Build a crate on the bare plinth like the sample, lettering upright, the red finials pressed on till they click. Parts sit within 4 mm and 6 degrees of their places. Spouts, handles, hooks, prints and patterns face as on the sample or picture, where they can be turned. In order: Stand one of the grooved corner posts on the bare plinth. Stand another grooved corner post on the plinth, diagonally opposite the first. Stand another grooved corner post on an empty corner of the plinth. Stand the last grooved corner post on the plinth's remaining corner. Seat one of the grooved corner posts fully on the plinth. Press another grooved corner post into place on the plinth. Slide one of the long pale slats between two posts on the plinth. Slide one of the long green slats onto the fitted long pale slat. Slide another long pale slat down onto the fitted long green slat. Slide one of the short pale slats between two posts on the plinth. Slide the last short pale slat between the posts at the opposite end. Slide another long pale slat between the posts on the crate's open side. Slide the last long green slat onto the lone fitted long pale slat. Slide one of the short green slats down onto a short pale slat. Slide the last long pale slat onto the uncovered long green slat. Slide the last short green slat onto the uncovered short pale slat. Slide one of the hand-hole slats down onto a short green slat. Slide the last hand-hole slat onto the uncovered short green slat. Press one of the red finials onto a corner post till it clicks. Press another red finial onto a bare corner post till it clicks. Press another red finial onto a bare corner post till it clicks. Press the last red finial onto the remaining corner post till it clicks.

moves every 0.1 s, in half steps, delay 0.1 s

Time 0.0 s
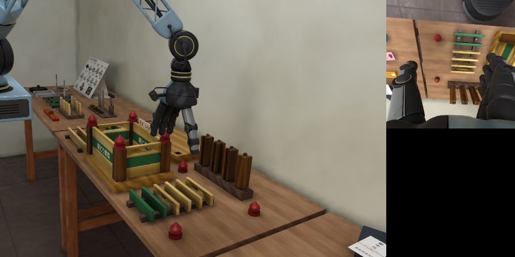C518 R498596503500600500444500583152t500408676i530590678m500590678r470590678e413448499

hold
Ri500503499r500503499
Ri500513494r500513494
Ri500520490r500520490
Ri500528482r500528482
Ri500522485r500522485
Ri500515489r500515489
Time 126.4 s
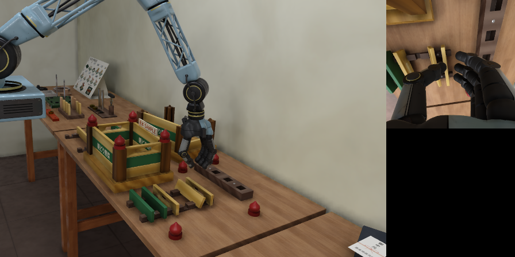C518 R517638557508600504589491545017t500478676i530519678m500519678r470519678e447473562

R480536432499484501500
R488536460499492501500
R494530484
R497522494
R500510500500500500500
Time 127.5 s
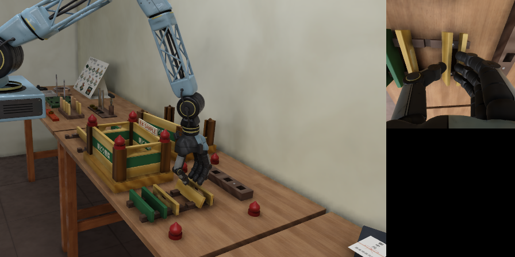C518 R513649545508600504583491555017t500478676i530519678m500519678r470519678e454477547

R492530494e513520494
R490524492e510514491
R488516492e506508489
R489510494e505504490
R490508495e503502492
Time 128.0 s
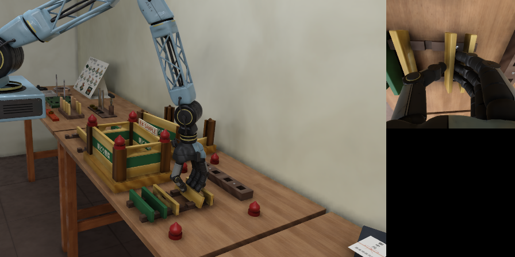C518 R511655543507600504583492555017t500478676i530519678m500519678r470519678e457482546

R493506495e502502496
Re500502497
hold
hold
hold
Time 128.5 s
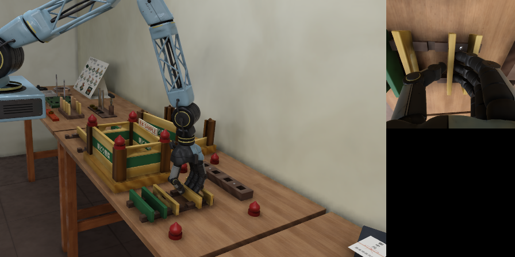C518 R510657542508600504583492555017t500478676i530519678m500519678r470519678e457482544

Rt500503500i500497500m500496500r500496500
Rt500504500i500495500m500495500r500495500
Rt500504500m500495500r500495500
Rt500504500i500495500m500495500r500495500
Rt500499500i500495500m500499500r500494500
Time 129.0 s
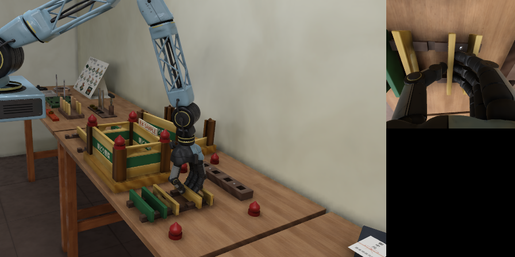C518 R510657542508600504583492555011t500481676i530516678m500515678r470515678e457482544

Rt500501500i500499500r500499500
Rt500510496i500496498m500495498r500495498
Rt500520492i500492496m500490496r500492496
Rt500525488i500488494m500487494r500488494
Rt500523489i500488495r500487494
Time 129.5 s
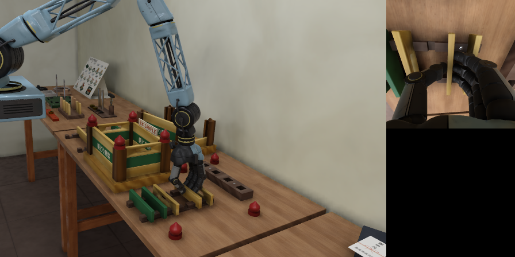C518 R510657542508600504583492555008t500482675i530514678m500514678r470513679e457482544

Rt500523489i500487495m500486494r500486494
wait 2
R499486501
R499468501
R500438503
R500412506500504500500
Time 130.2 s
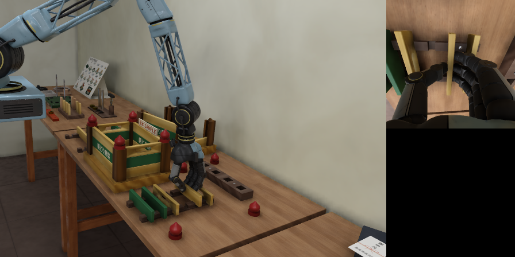C518 R510654542508600504583491555007t500483675i530513678m500513678r470513678e456480545

R499394517500508500500
R497390532500514500500e432428553
R496394552499520501500
R495402569500524503500
R490416584500526503500
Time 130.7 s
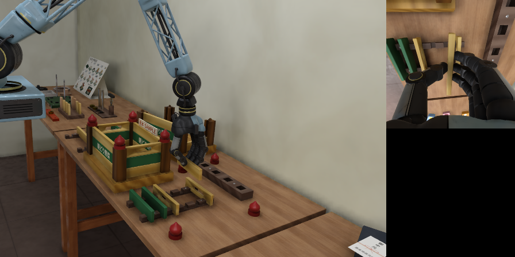C518 R509626551508600503589491545006t500483675i530513678m500513678r470513678e437460558

R489428593499526501500
R487440603499526501500
R486450610499526501500
R484458611500526500500
R483466612500526500500
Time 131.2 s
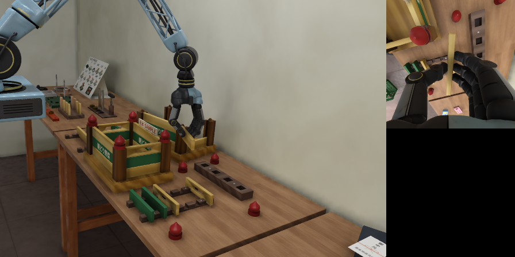C518 R507611573508600502597492525006t500483675i530513678m500513678r470513678e425455574

R481474614500526500500
R480480615499526501500
R478484616500526500500e455514576
R475486616501526501500e455518573
R473490616501526501500e457520569
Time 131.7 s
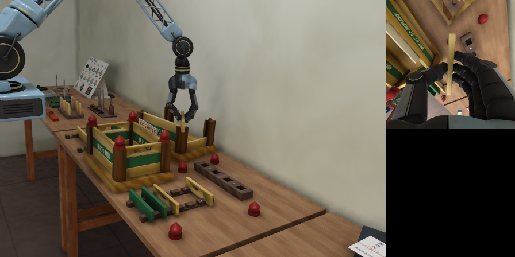C518 R502604602508600500600492502006t500483675i530513678m500513678r470513678e412456592

R473494616500526500500
R473496616500526500500
R468498614500526500500
R468498614500526500500
R466500614500526500500
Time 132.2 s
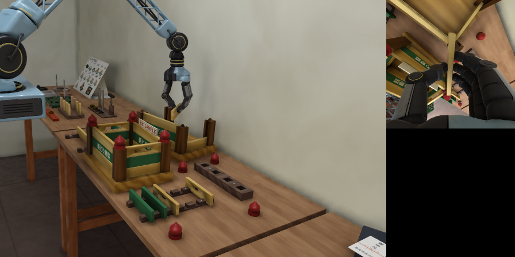C518 R495602632507600498597492478006t500483675i530513678m500513678r470513678e402462609

R466500614500526500500
R464502613501526501500
R464502613503526500500
R463502611501526499500e462544553
R460504611500526500500e462550553
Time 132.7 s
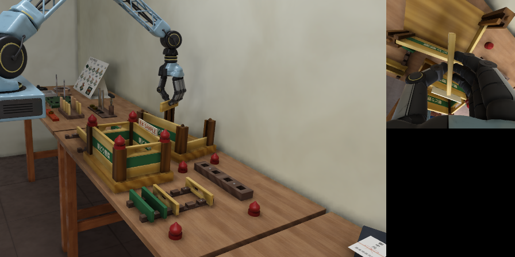C518 R486602662506600497589493456006t500483675i530513678m500513678r470513678e393472623

R456506612500526500500e466552549
R457508611501526499500e472552547
R457510608503524500500e475554544
R455518605501520501500
R460526596500516500500
